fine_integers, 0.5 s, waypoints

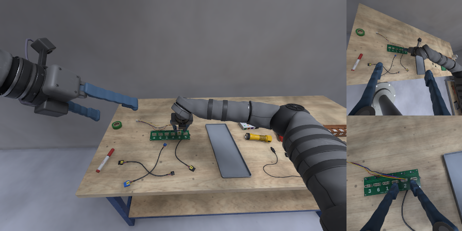R 637 -90 86, 44 -2 -90, -5 -100 0, 34. L 410 131 401, 51 -45 -73, -23 -89 39, 124. Camera 105 -7 618, 77 -6 -63, -8 -100 0
63743,-8994,8645,30496,-743,7001,3387,41014,13059,40083,25576,-1437,7891,12400

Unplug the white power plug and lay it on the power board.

66397,-9074,4355,30497,-734,7017,3387,41025,13056,40080,25576,-1439,7889,12400
